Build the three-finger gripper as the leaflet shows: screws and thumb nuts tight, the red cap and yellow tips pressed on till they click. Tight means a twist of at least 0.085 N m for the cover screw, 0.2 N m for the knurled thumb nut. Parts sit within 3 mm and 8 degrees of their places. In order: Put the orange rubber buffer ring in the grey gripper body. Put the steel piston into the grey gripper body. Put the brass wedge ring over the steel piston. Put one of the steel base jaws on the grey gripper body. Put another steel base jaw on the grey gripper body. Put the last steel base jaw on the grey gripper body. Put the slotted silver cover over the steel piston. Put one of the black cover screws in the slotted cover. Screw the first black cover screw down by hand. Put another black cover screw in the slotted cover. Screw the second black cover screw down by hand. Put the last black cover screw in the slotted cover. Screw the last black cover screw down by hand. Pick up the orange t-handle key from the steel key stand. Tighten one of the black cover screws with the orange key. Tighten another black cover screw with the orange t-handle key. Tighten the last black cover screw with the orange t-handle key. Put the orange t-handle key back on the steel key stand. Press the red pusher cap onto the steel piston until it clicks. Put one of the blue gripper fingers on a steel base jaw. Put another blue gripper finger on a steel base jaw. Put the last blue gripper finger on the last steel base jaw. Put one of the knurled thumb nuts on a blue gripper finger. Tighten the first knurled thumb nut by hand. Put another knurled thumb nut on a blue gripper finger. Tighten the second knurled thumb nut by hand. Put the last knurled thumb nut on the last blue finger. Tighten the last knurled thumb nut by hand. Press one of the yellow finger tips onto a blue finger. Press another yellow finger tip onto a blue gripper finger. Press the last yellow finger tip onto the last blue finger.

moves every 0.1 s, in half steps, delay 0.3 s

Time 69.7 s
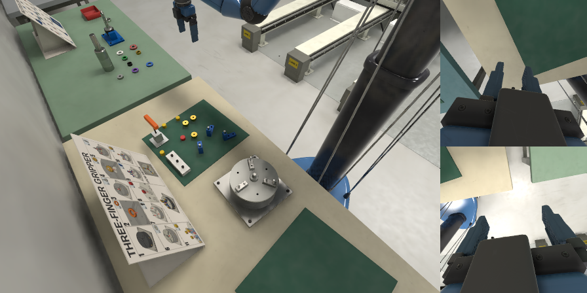C555 R459635500500600500439500579094e526589455 L581634238500600500485500599035e615595307

B501449516
B501449516
B501451516
B501455514
B501459512
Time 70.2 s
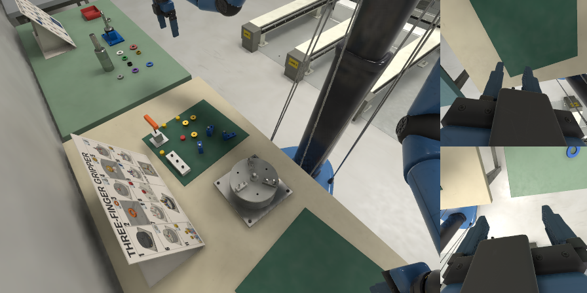C555 R436636513500600500435500576094e506589470 L573634258500600500479500598035e603595328

B501465511
B500473509
B500482506
B500490503
hold
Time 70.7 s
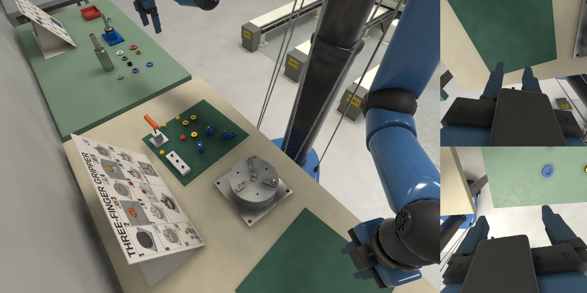C555 R414637522500600500431500572094e485589485 L564634275500600500474500597035e590595348

hold
hold
hold
hold
hold
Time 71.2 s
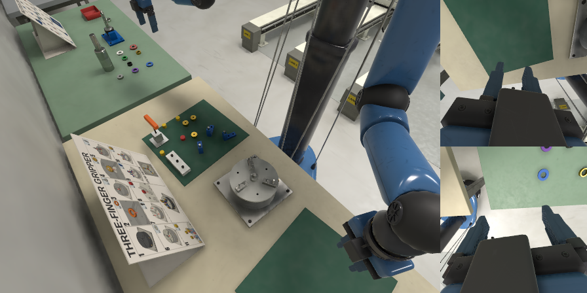C555 R413636523500600500430500572094e483589486 L564634276500600500474500596035e589595350

R499504502 L499502502
R500510500e500512500 L500512500e500512500
R503514499e500520500 L503518499e500518500
R503510499e500516500 L503512499e500514500
hold
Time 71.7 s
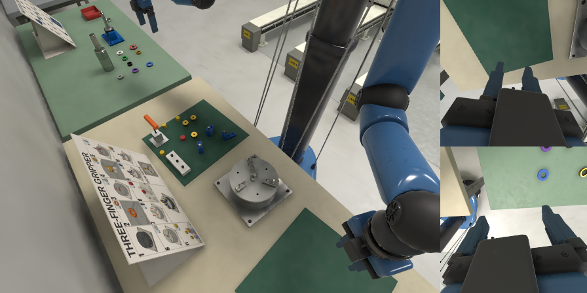C555 R412637523500600500430500572094e483589486 L564634277500600500474500596035e589595350

hold
R500496500
R503478492500496500500
R506464479500492500500 L500500500
R512478453500480500500
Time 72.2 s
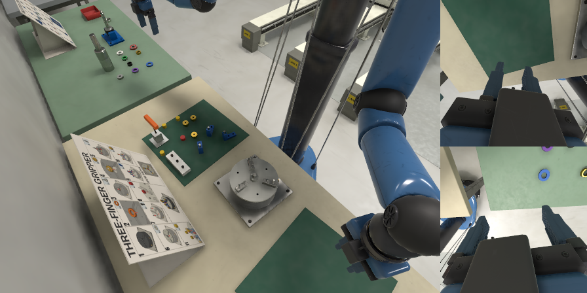C555 R413639523500600500430500572094e483592486 L564637276500600500474500596035e589598350

R521502429500470500500
R526516416500464500500
R525520413500462500460
R525520413498464499460
R526520416498464499460
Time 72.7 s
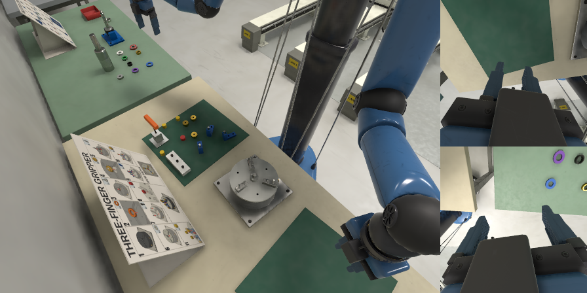C555 R416635511500600500419500558094e486595481 L564637276500600500474500596035e589598350

R526520416500462500460
R525520413500462500460
R525520413498464499471
R527520414498464499500
R526520416498462499500
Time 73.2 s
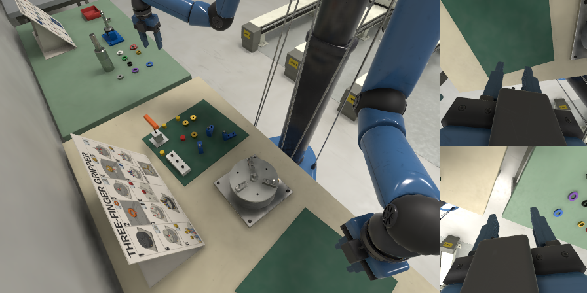C555 R423640487500600501403499525050e498601470 L564637276500600500474500596035e589598350

R524520415500462500500
R524518415500464500500
R527518414498464499500
R527520414498464499500
R524520415498462499500
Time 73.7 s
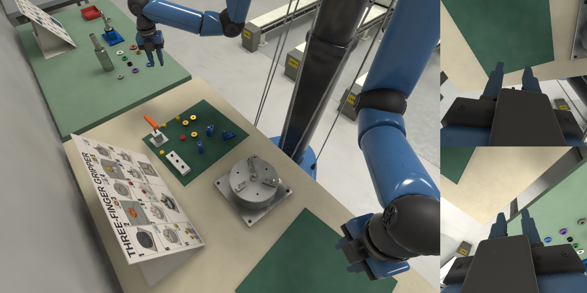C555 R430646462500600501401500489028e507604463 L564637276500600500474500596035e589598350

R524520415498462499500
R525520413498464499500
R525520413497464501500
R526518416499464502500
R526518416500462500500
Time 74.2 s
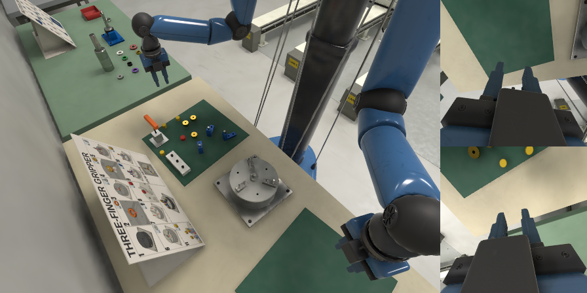C555 R437652438500600500411501455028e513605460 L564637276500600500474500596035e589598350

R525518413498462499500
R525520413498464499500
R524520415498464499500
R522518414498462499500
R525518413498462499500
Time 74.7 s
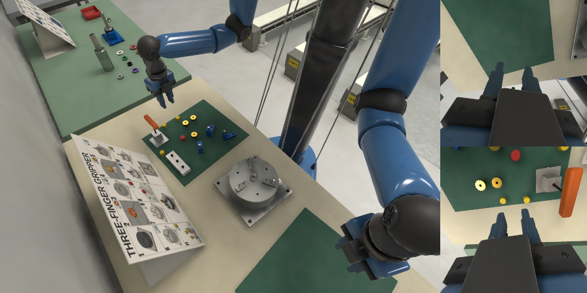C555 R444657414500600500432500426028e513605455 L564637276500600500474500596035e589598350

R525518413498464499500
R526518416500464500500
R524518415500464500500
R525518413497464501500
R525518413498462499500
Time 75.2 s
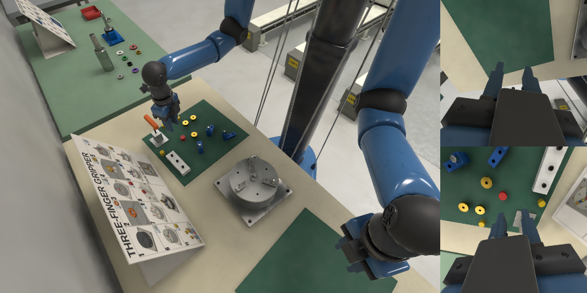C555 R451663390500600500463501407028e509603447 L564637276500600500474500596035e589598350

R525520418498464499500
R521528431498470499500
R516536448498478499500
R508532473497488501500
R503526492
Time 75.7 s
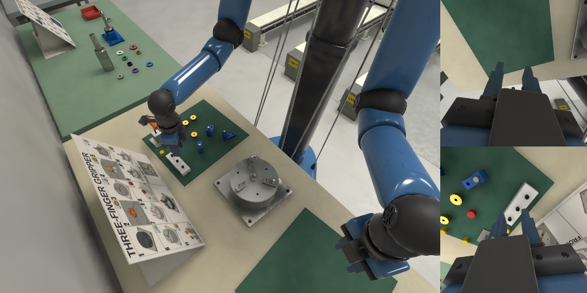C555 R459670365500600501499501400028e503597430 L564637276500600500474500596035e589598350

R500516500500500500500
R499508502
R499504502
R500502500
hold
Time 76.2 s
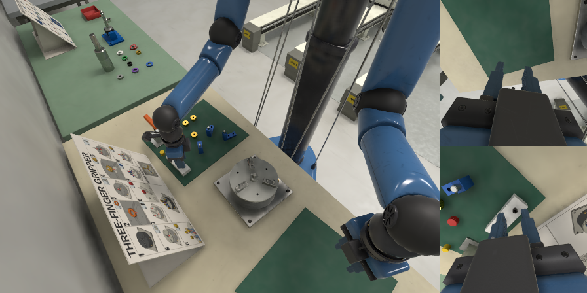C555 R460676362500600500505500400028e502594425 L564637276500600500474500596035e589598350

hold
hold
R499516497
R498532495
R497526497
R498514499
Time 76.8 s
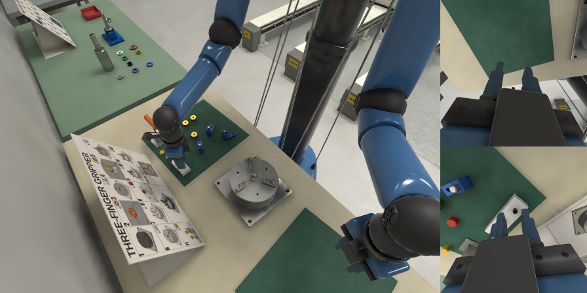C555 R460677361500600500505500400028e502594425 L564637276500600500474500596035e589598350

R500506500
R500504500
hold
hold
R502500501498500499480
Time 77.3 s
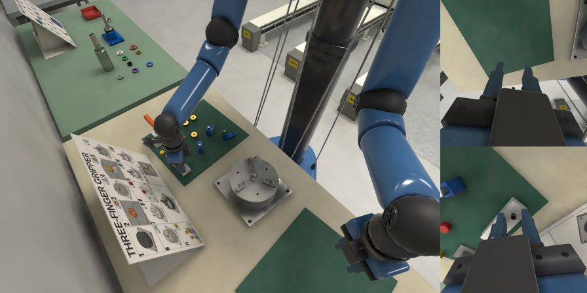C555 R459683361500600500505500400028e499592422 L564637276500600500474500596035e589598350

hold
hold
hold
hold
hold
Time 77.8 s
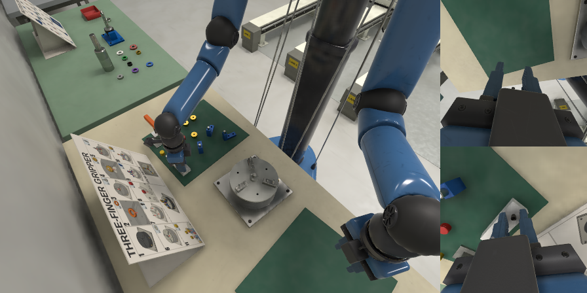C555 R459683361500600499505499400015e500592422 L564637276500600500474500596035e589598350

R500500500500500500497
hold
hold
R499482502
R502466501500498500500
R507456498500496500500
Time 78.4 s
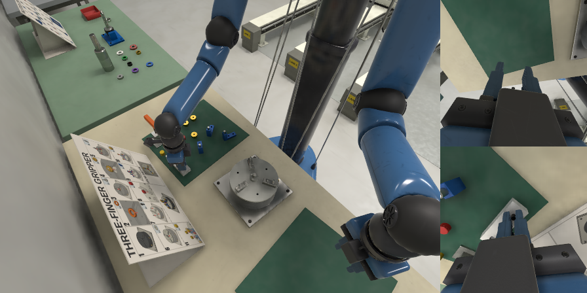C555 R459683361500600499505499400009e499592422 L564637276500600500474500596035e589598350

R518454498502492501500
R537462496502480501500
R558476493500470500500
R567482490500466500500
R570484489500464500500
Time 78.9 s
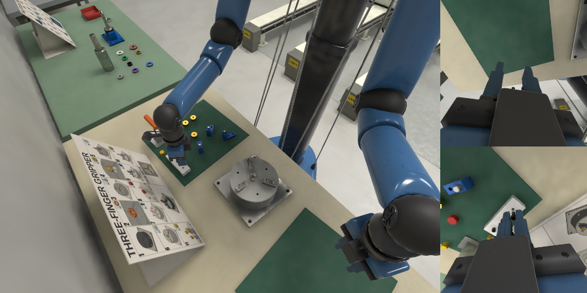C555 R462673360500600500510500401009e503595426 L564637276500600500474500596035e589598350

R572484490500464500500
R569484491501464498500
R569484491501464498500
R569482491500464500500
R569482491500464500500
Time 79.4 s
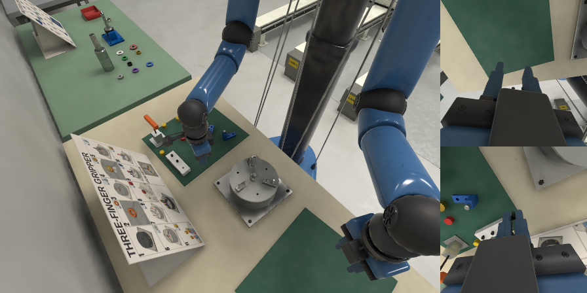C555 R481668358499600500542500409009e512599430 L564637276500600500474500596035e589598350

R567484490501464498500
R567484490501466498500
R569484491500466500500
R569482491500464500500
R569482491501464498500
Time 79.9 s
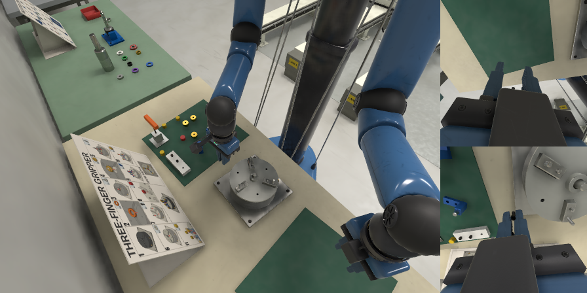C555 R500663355500600500571500429009e518601432 L564637276500600500474500596035e589598350

R569482491501464498500
R569484491500464500500
R568484488500466500500
R565486489500466500500
R551506493500472500500
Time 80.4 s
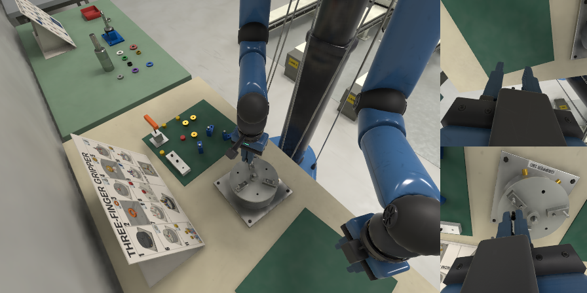C555 R519658352500600500591500458009e524601432 L564637276500600500474500596035e589598350

R537526496501482498500
R520530499501490498500
R505522498
R500514500
R499508502
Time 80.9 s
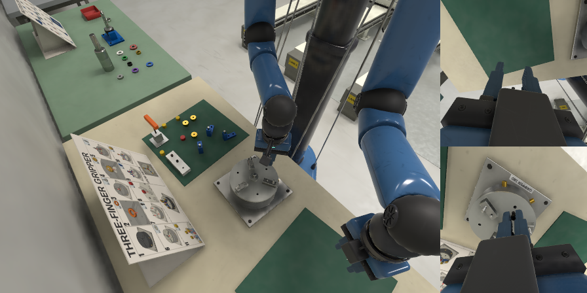C555 R534661350499600501598501482009e529600429 L564637276500600500474500596035e589598350

hold
R500500500
hold
R500500500
hold
R500500500
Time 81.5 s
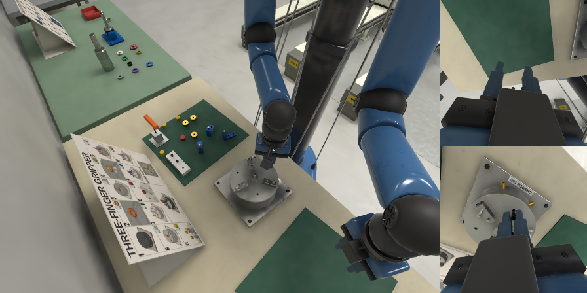C555 R533663350500600501598500483009e529600429 L564637276500600500474500596035e589598350

hold
R499506497498500499500
R499514496499502497500
R499514497
R498508499
R500508500
R501512503
R502512501
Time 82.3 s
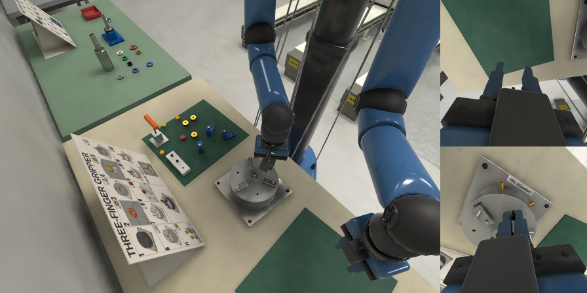C555 R533665349501600500598499482009e528600429 L564637276500600500474500596035e589598350

R500510500
R500506500
hold
hold
R500502500500500500506
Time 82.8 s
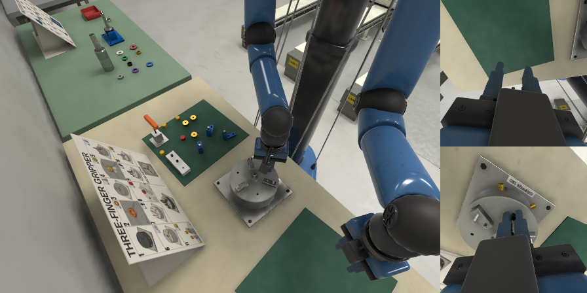C555 R533668349501600500598499482009e528599428 L564637276500600500474500596035e589598350

hold
hold
hold
hold
hold
R499500502499500502500
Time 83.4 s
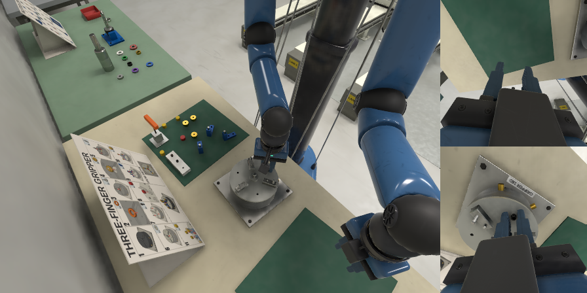C555 R533669349501600500598499482015e528599428 L564637276500600500474500596035e589598350

hold
R502500501500500500493
hold
R500500500
hold
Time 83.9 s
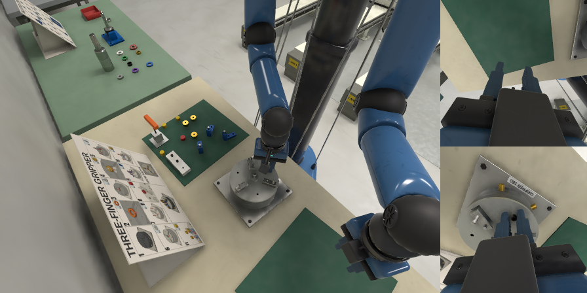C555 R533669349500600500598500482015e529600429 L564637276500600500474500596035e589598350

hold
hold
R500500500500500500497
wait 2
R500500500500546500500
R500500500500592500500
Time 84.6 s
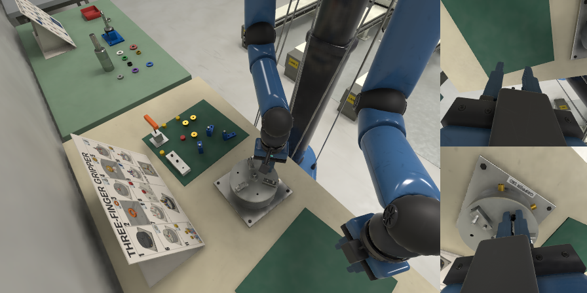C555 R533669349500600500598500482009e529599429 L564637276500600500474500596035e589598350

R500500500500606500500
R500500500500608500500
R500500500500608500500
R500500500500608500500
R500500500500608500500
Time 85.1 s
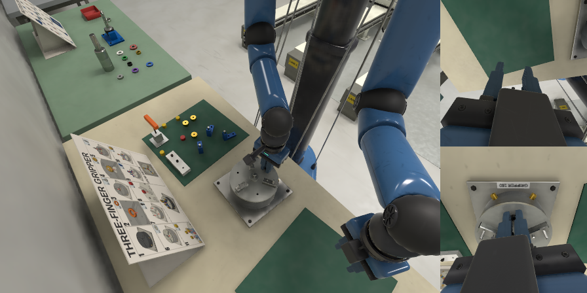C555 R533669349500600500567500425009e529600429 L564637276500600500474500596035e589598350

R500500500500608500500
R500500500500608500500
R500500500500608500500
R500500500501608498500
R500500500501608498500
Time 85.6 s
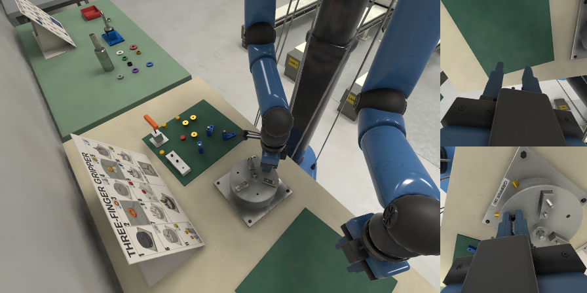C555 R533669350500600500470500405009e529600429 L564637276500600500474500596035e589598350

R500498500500608500500
R500498500500608500500
R500498500500608500500
R500498500500608500500
R500498500500608500500
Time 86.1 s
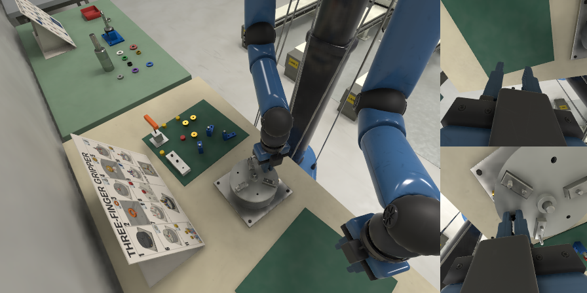C555 R533669350500600500402500478009e529600429 L564637276500600500474500596035e589598350

R500498500500608500500
R500498500500608500500
R500498500500608500500
R500498500500608500500
R500498500500608500500
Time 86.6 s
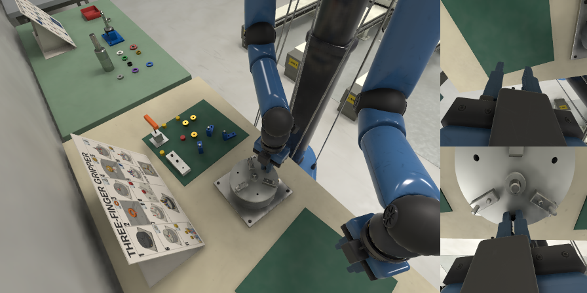C555 R533669350500600500431500573009e529600429 L564637276500600500474500596035e589598350

R500498500500608500500
R500498500500608500500
R500498500500608500500
R500498500500608500500
R500498500500608500500
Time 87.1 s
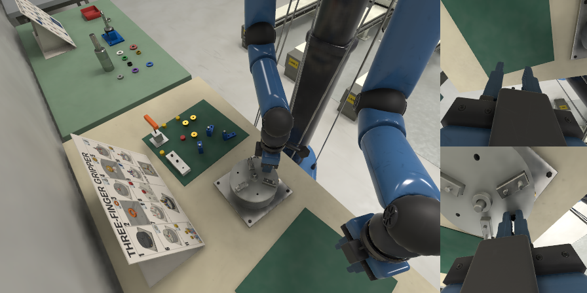C555 R533669350500600500538500593009e529600429 L564637276500600500474500596035e589598350

R500498500500600500500
R500498500498562499500
R500498500498522499500
hold
hold
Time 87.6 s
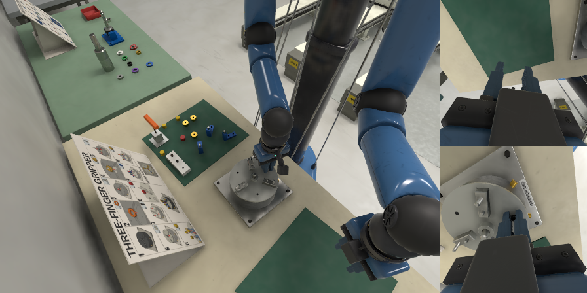C555 R533669349500600500595500531009e529599428 L564637276500600500474500596035e589598350

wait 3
R500496500
hold
hold
R500496500500500500506
hold
hold
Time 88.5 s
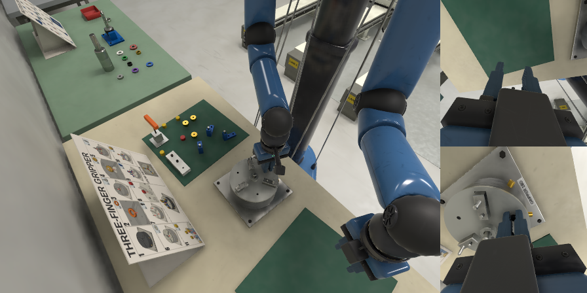C555 R533669349500600499596500528009e529600429 L564637276500600500474500596035e589598350

hold
R501500503500474500500
R501500503500430500500
R500500500500402500500
R500500500500394500500
R500500500499392502500
